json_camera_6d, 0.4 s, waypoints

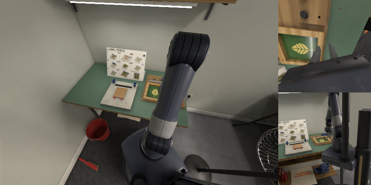R 192 50 778, -1 61 79, 17 78 -60, 29. Base. Camera 729, 0 -62 -79
{"arm": {"position": [0.192, 0.050, 0.778], "rotation": [0.986, -0.128, 0.109, 0.169, 0.778, -0.605], "gripper": 0.029}, "base": [0.000, 0.000, 0.000]}

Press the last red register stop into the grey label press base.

{"arm": {"position": [0.342, 0.062, 0.773], "rotation": [0.978, 0.162, -0.131, -0.208, 0.773, -0.599], "gripper": 0.032}, "base": [0.000, 0.000, 0.000]}
